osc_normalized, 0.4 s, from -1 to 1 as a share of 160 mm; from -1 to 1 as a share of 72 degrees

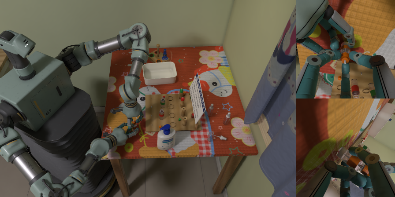R 407 169 23, 17 88 -45, 15 43 89, 30, tips 0 28 102, 19 6 151, -19 9 152. L 409 182 81, 0 0 -100, -95 31 0, 21, tips 0 17 147, 16 -10 146, -17 -10 147. Base. Camera 836 -369 1102, -33 54 -77, 87 48 -3

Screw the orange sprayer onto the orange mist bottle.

[0.000, 0.000, 0.000, 0.000, 0.000, 0.000, 0.80, 0.000, 0.000, 0.000, 0.000, 0.000, 0.000, 0.000, 0.000, 0.000, 0.000, 0.002, 0.015, 0.000, 0.000, 0.646, 0.61, 0.000, 0.011, 0.000, 0.008, -0.003, 0.001, -0.006, -0.002, -0.007, 0.000, 0.000, 0.000]
